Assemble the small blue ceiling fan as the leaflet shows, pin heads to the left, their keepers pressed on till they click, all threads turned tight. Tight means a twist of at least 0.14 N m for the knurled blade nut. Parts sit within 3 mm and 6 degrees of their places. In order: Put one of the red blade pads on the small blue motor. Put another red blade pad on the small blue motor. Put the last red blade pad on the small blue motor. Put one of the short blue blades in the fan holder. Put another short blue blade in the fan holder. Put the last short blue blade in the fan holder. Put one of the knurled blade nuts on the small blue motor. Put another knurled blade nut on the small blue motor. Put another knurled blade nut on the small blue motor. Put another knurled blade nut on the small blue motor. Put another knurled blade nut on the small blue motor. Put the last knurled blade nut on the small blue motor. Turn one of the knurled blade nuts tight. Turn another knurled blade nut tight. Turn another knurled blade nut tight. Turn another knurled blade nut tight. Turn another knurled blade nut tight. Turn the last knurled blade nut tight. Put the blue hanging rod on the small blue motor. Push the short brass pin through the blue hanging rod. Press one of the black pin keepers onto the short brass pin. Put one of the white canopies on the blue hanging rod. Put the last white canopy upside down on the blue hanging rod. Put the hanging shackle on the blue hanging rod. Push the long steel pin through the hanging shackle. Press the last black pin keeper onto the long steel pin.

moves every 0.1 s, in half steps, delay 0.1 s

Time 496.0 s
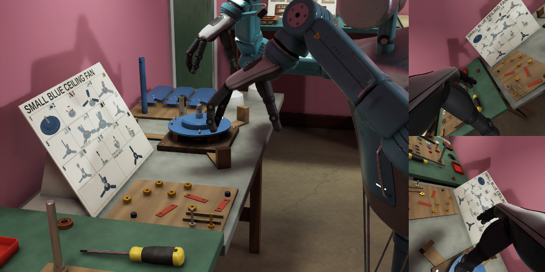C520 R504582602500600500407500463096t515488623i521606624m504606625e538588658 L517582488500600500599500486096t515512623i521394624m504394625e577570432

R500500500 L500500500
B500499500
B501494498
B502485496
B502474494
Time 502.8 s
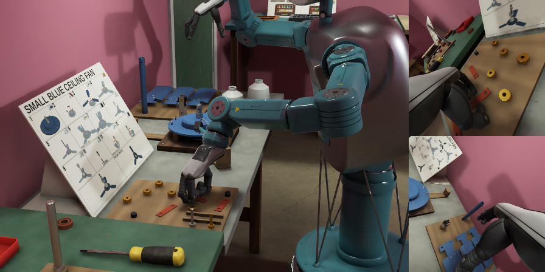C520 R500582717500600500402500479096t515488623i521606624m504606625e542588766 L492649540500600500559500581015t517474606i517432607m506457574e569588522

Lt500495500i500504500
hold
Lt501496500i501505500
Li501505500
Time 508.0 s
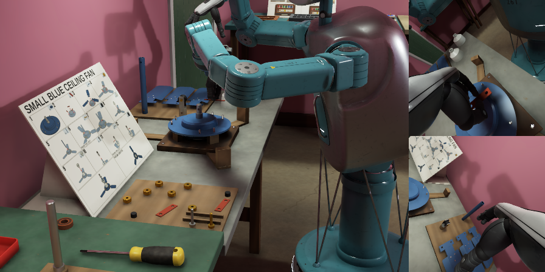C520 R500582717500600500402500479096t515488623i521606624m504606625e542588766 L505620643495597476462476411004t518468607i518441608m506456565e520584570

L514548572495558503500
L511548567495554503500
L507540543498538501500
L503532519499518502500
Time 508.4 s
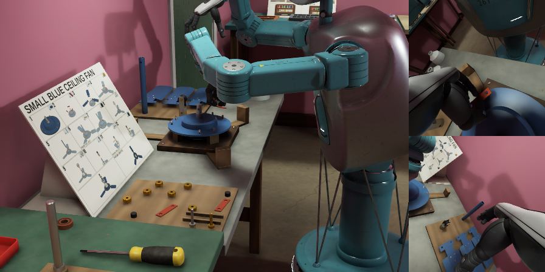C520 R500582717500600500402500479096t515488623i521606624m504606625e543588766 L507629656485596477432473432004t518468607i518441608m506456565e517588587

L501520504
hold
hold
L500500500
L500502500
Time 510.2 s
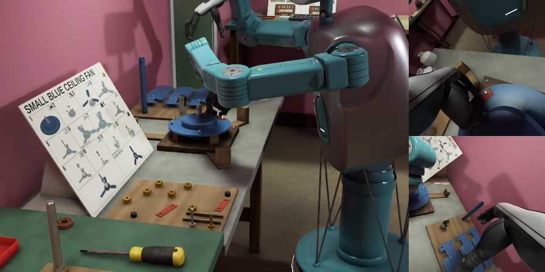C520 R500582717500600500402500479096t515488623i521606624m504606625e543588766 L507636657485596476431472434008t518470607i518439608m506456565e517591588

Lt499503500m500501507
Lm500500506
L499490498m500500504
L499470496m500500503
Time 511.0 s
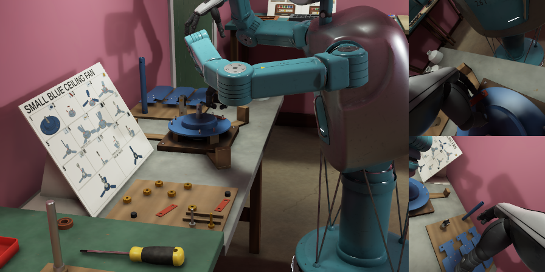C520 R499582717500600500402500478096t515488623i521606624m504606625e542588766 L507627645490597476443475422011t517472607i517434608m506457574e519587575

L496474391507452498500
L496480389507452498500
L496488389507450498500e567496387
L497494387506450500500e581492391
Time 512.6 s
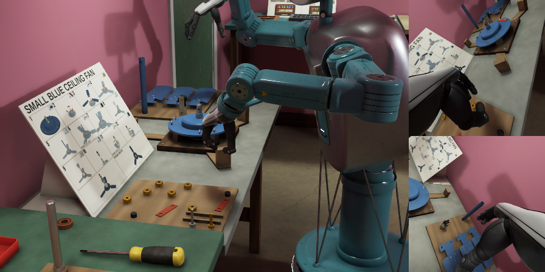C520 R500582717500600500402500479096t515488623i521606624m504606625e542588766 L507627551504600498575496434011t517472607i517434608m506457574e590579519

L498552406500458506500e541496501
L500550415502462507500
L501548434501470504500
L500538461499482502500
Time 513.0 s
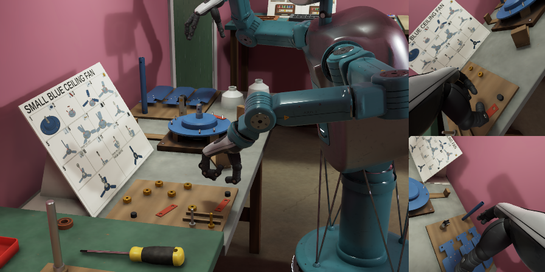C520 R500582717500600500402500479096t515488623i521606624m504606625e542588766 L507638533500600500590500457011t517472607i517434608m506457574e597578519

L500526484
L500512494500498500500
hold
hold
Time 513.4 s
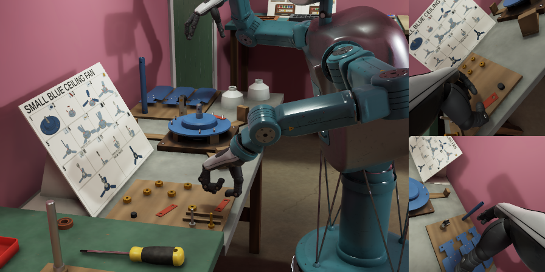C520 R500582717500600500402500479096t515488623i521606624m504606625e542588766 L507642531500600500592500460011t517472607i517434608m506457574e597578519

L499500502
L499510502t500503500i500498500
L499526502
L499536502
L499534502
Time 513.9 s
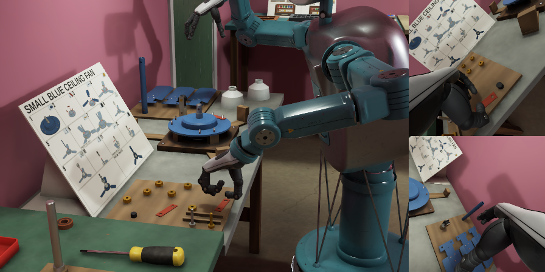C520 R500582717500600500402500479096t515488623i521606624m504606625e542588766 L506645531500600500591500460015t517474607i517432608m506457574e596578519

L500522500
L502510501
hold
Li500499500
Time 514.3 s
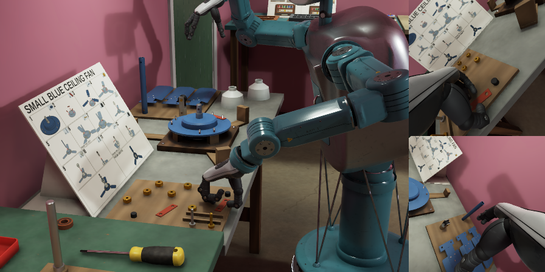C520 R500582717500600500402500479096t515488623i521606624m504606625e542588766 L506649532500600500592500460015t517474607i517432608m506457574e595578519

hold
L500502500t500495500i500505500
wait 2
Li501505500
Lt500499500i500505500
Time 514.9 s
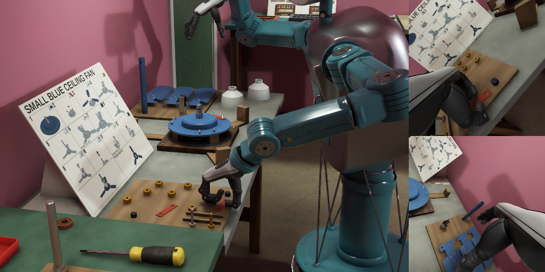C520 R500582717500600500402500479096t515488623i521606624m504606625e542588766 L506649532500600500592500460009t517470607i518436608m506457574e595579519

Lt500498500i500505500
Lt500497500i500505500
Lt501496500i501505500
Lt500498500i500503500
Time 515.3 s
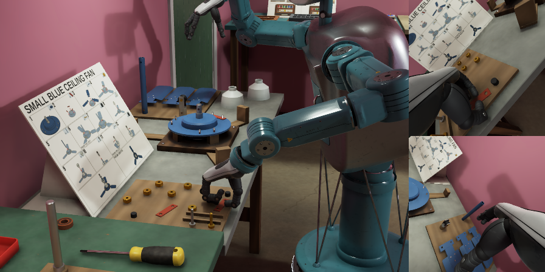C520 R500582717500600500402500479096t515488623i521606624m504606625e542588766 L506649532500600500592500460004t517468607i518441609m506457574e595578519

Lt500499498i500502498
Lt501498497i501504497m500500497
hold
Lt501496498m500500497
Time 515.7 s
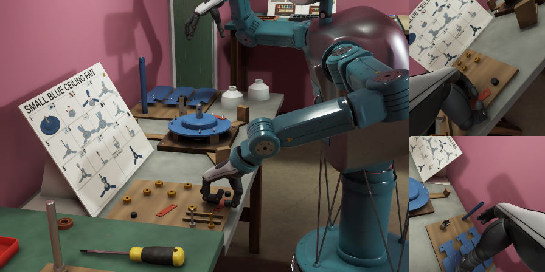C520 R500582717500600500402500479096t515488623i521606624m504606625e542588766 L506649532500600500592500460004t518468606i518441608m506457572e595579519

L500498500t500497499m500500497
L500492500m500500497
L500486500t499497498m500500497
L500480500
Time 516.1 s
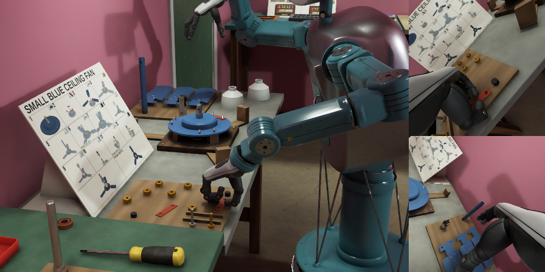C520 R500582717500600500402500479096t515488623i521606624m504606625e542588766 L506648532500600500592500460004t518468607i519441608m506457568e596578519

L500476500m500500497
L500476500
L500478500
L500484500m500499499
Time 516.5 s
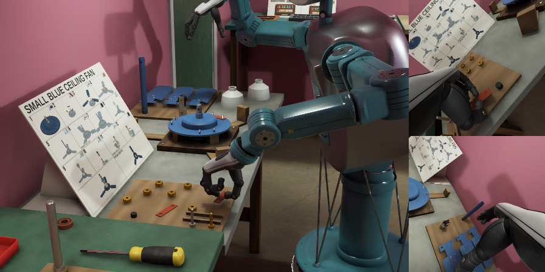C520 R500582717500600500402500479096t515488623i521606624m504606625e542588766 L507643531500600500592500460004t518468607i519441608m506457565e597577519

hold
hold
hold
L496486514
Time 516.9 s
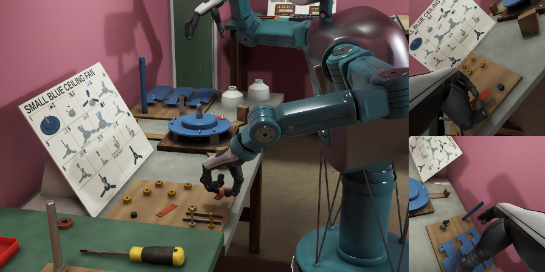C520 R500582717500600500402500479096t515488623i521606624m504606625e542588766 L507642531500600500592500460004t518468607i519441608m506456565e597577519

L489468532499498498500
L483452556499496496500
L480444575499496496500
L475442586499496496500
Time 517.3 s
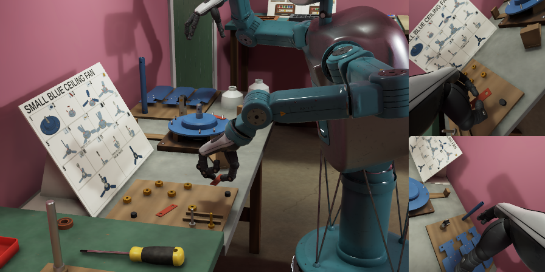C520 R500582717500600500402500479096t515488623i521606624m504606625e542588766 L503633542503600499592497462004t518468607i519441608m506456565e594578519

L473446594498496493500
L471458600498496493500
L470468604500496494500
L469482608500494492500e402522519
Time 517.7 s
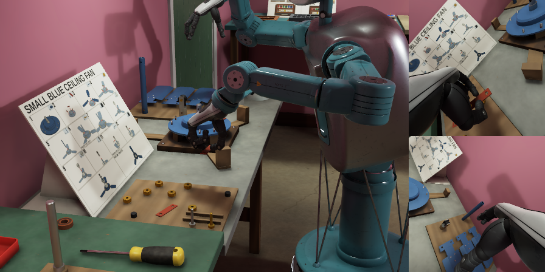C520 R500582717500600500402500479096t515488623i521606624m504606625e542588766 L497623563507600498593493464004t518468607i519441608m506456565e578582520

L469492610500494492500e394520532
L469496610498496493500e394520540
L471502608498496493500e393518552
L469500610500496494500e397514560
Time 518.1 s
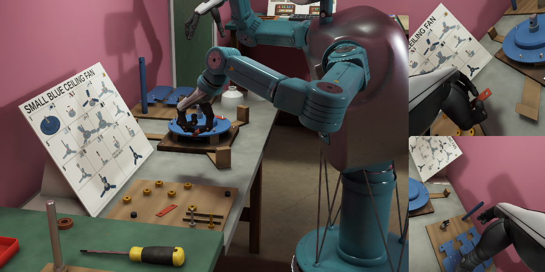C520 R500582717500600500402500479096t515488623i521606624m504606625e542588766 L491622586513599497594486468004t518468607i519441608m506456565e556587528

L469500610500494492500e401508569
L469500610500494492500
L469502610500496494500
L469506610500496494500
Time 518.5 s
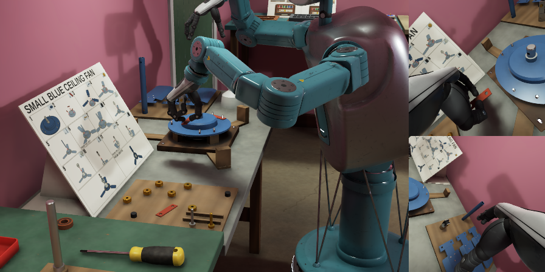C520 R500582717500600500402500479096t515488623i521606624m504606625e542588766 L483622613520598498594480472004t518468607i519441608m506456565e535588544

L469512608500496494500
L469518608500496494500
L470522606500494494500e451498599
L472524598499494496500
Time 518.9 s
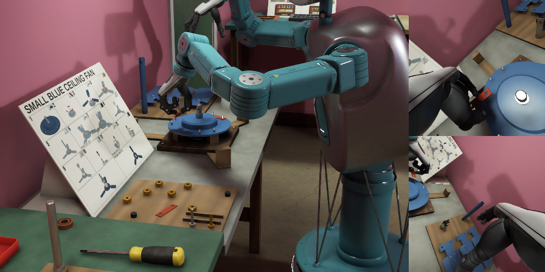C520 R500582717500600500402500479096t515488623i521606624m504606625e542588766 L477625633525597498594475476004t518468607i519441608m506456565e522589565

L475526586499496496500
L485528556
L493528527
L496518507
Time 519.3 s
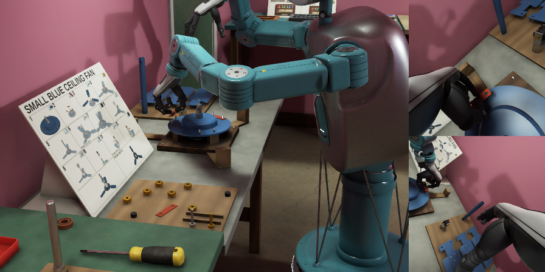C520 R500582717500600500402500479096t515488623i521606624m504606625e542588766 L474631646528596497593473477004t518468607i519441608m506456565e518590578

hold
L500502500
hold
hold
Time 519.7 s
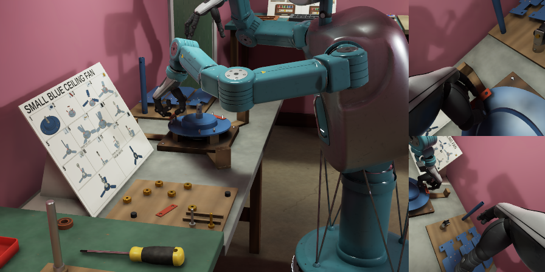C520 R500582717500600500402500479096t515488623i521606624m504606625e542588766 L473632646527596498594473477004t518468607i519441608m506456565e518591578

hold
L501506498496498499500
L499512498494496500500
L498514499
L500514500498498501500
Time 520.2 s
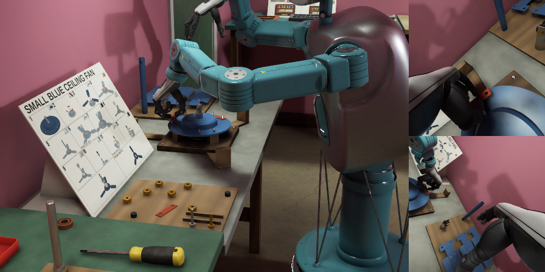C520 R500582717500600500402500479096t515488623i521606624m504606625e542588766 L473634646527596496594473480004t518468607i519441608m506456565e518591579

L500512500
L500510500
L500506500
hold
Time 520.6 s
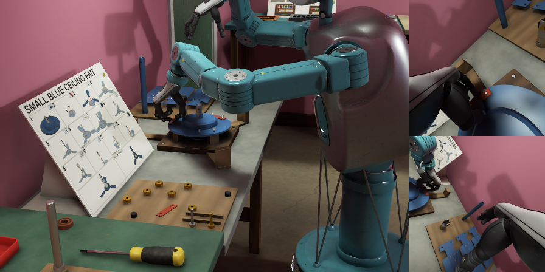C520 R500582717500600500402500479096t515488623i521606624m504606625e542588766 L473636646527596495594473480004t518468607i519441608m506456565e518592579

hold
Lt500498499i500502499
Lt499500500i500501500
Lt500501500i500499500
Lt500502500i500498500
Lt500503501i500497500
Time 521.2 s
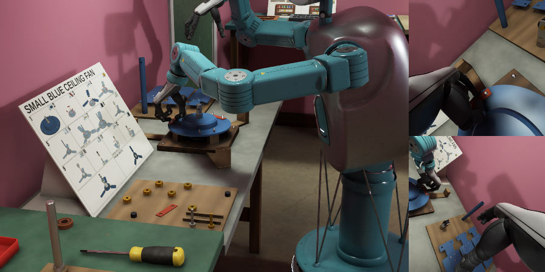C520 R500582717500600500402500479096t515488623i521606624m504606625e542588766 L473636646527596495594473481005t517468607i518440608m506456565e518592579

Lt500504502i500497500
Lt500505500i500497500
Lt500505500
Lt500505500
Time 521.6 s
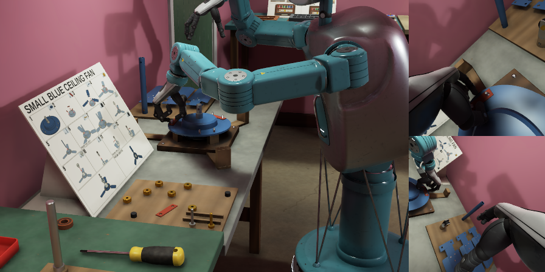C520 R500582717500600500402500479096t515488623i521606624m504606625e542588766 L473636646527596495594473481011t517472606i518436608m506456565e518592579

Lt500504500
L502492499
L503472497
L501466473499502502500t500500501i499499500m500500502
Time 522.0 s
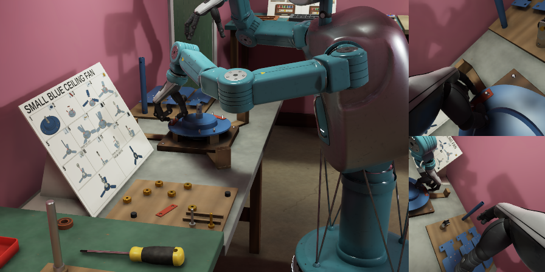C520 R500582717500600500402500479096t515488623i521606624m504606625e542588766 L473633645527596495594473480015t517475606i518436608m506456565e518591579

L500480438501506504500t500497500m500501505
L500496407503510505500i499499500m500500506e528498412
L500504392502510507500i500499500m500500506
L501506388500510506500t500499500m500500504
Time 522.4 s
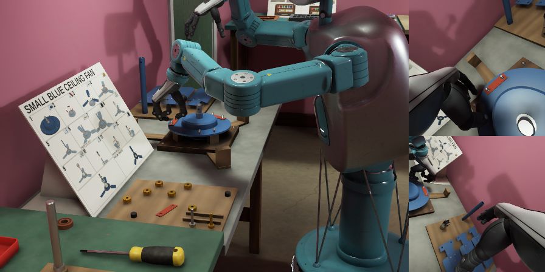C520 R500582717500600500402500478096t515488623i521606624m504606625e542588766 L473631628523597495594477475012t517473606i517435608m506456571e524590563

L501510388500512506500m500500503
L501510386502512507500
L501508386502510507500
L501508386502510507500e563496428
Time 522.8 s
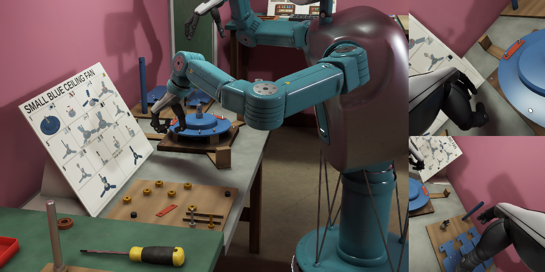C520 R500582717500600500402500478096t515488623i521606624m504606625e543588766 L474633604517598494593482467012t517472607i518434608m506456574e536592544

L501510388502512507500e565492435
L501508388502512507500
L501508386503510505500
L501510386503510505500
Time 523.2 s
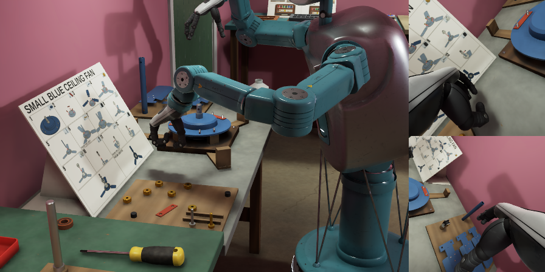C520 R500582717500600500402500479096t515488623i521606624m504606625e542588766 L474635577511599495590488458012t517472607i518434608m506456574e550591532

L499510386504510507500
L499508386504512507500
L501508386502512507500
L501510388502510507500
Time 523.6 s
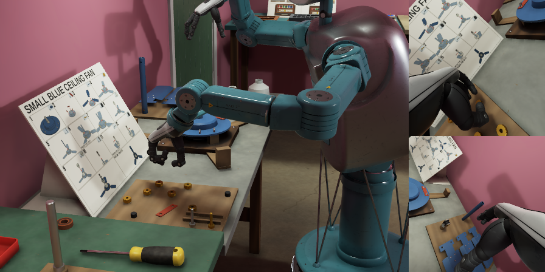C520 R500582717500600500402500479096t515488623i521606624m504606625e542588766 L474637553506600497586494450012t517472607i518434608m506456574e560590526

L501510388502510507500
L500508390502512507500
L501508397503512505500
L500512421501508504500e491500504
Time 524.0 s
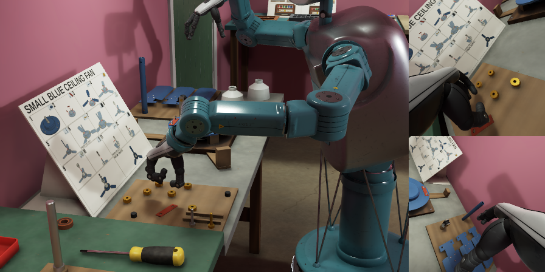C520 R500582717500600500402500479096t515488623i521606624m504606625e542588766 L474639530501600500583499444012t517472607i518434608m506456574e562591525

L500518454
L499516479499502502500
L500510494
hold
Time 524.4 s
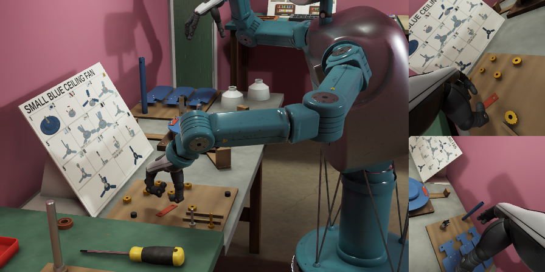C520 R500582717500600500402500479096t515488623i521606624m504606625e542588766 L474642526500600500582500442012t517472607i518434608m506456574e561591526

hold
L502518501t500502500i500498500
L502534501
L500538500
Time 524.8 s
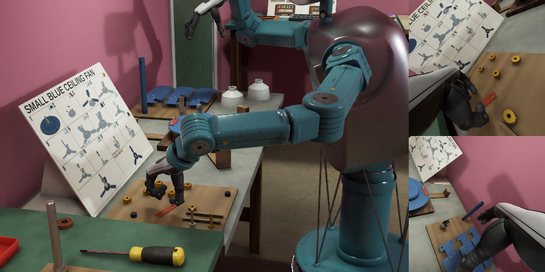C520 R500582717500600500402500479096t515488623i521606624m504606625e542588766 L475645526500600500582500442014t517473607i518433608m506456574e561593526

L500530500
L500518500
hold
Li499499500
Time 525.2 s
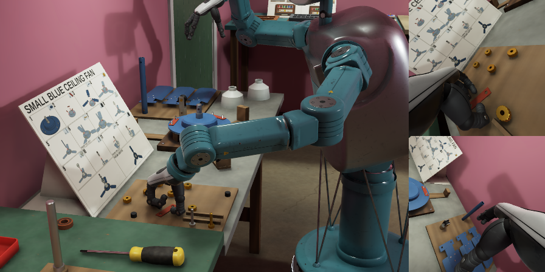C520 R500582717500600500402500479096t515488623i521606624m504606625e542588766 L475649526500600500582500442014t517474606i517432607m506456574e561594526

hold
Lt500497500i500502500
Lt500495500i500504501
hold
Li501505500
Li501505500
Lt501499500i501505500
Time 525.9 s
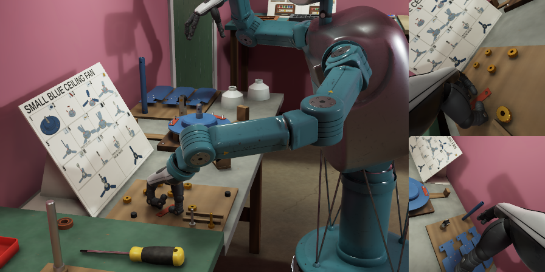C520 R500582717500600500402500479096t515488623i521606624m504606625e542588766 L474649526500600500582500442008t517469607i518437608m506456574e561594526

Lt500498500i500505500
Lt500497500i500505500
Lt500497500i500505500
Lt500500499i500501499
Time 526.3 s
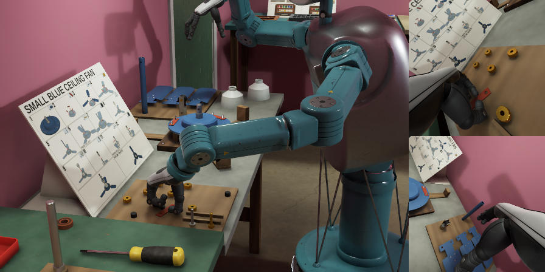C520 R500582717500600500402500479096t515488623i521606624m504606625e542588766 L474649526500600500582500442004t517467607i518441609m506456574e561594526

Lt501498498i501503498m500500498
Lm500500497
Lt501496498i501504498m500500497
L500500500t500497498m500500497
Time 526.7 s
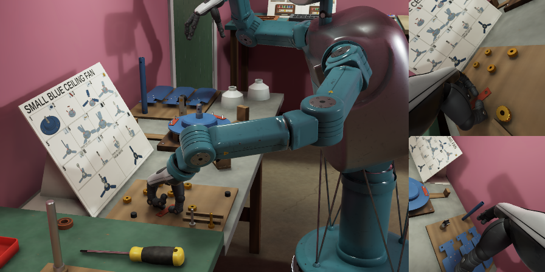C520 R500582717500600500402500479096t515488623i521606624m504606625e542588766 L475649526500600500582500442004t518467606i519441608m506456571e561594526

L500496500m500500497
L500490500m500500497
L500482500
L500476500m500500497
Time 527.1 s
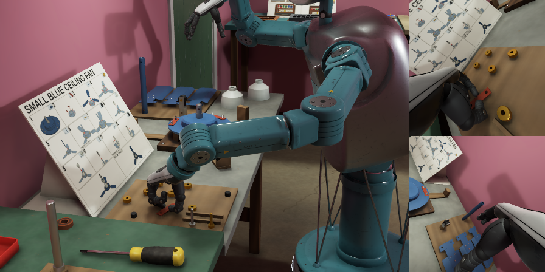C520 R500582717500600500402500479096t515488623i521606624m504606625e542588766 L475647526500600500582500442004t518467606i519441608m506456568e561593526

L500474500
L500476500
L500480500
hold
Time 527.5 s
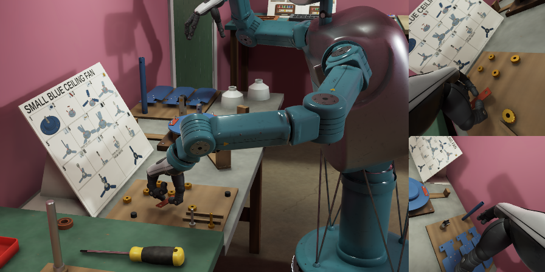C520 R500582717500600500402500479096t515488623i521606624m504606625e542588766 L475642526500600500582500442004t518467606i519441608m506456565e562592526

L500496500
hold
hold
L503484511500502500500
L507468527502506501500
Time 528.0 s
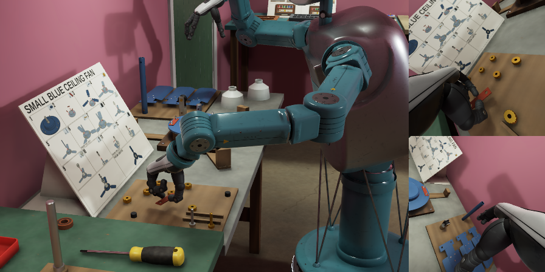C520 R499582717500600500402500479096t515488623i521606624m504606625e542588766 L475641527500600500581500442004t518467606i519441608m506456565e562591525

L512452547503510503500
L516444564503514503500
L521440576505516503500
L523444585507518504500
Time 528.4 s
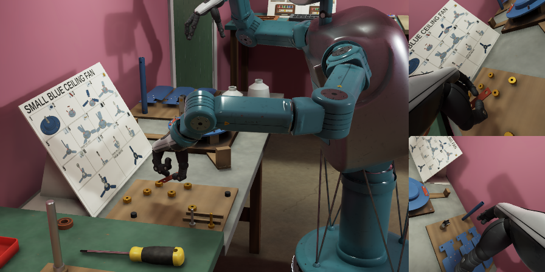C520 R500582717500600500402500479096t515488623i521606624m504606625e542588766 L478629540498600502576504435004t518467606i519441608m506456565e566588523

L525456592507520506500
L526470598507520506500
L527484600509520505500e505490497
L527494602510522503500e500496500
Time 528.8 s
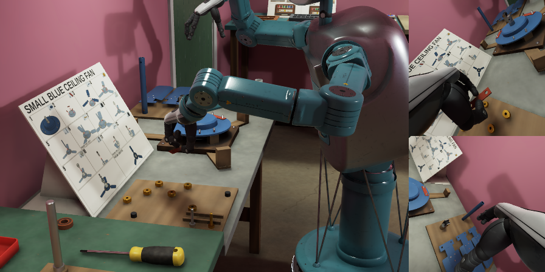C520 R500582717500600500402500479096t515488623i521606624m504606625e542588766 L483622561494600508565510425004t518467606i519441608m506456565e568586522

L527498602509522505500
L529502603509522505500
L527500602510522503500
L527500602510522503500
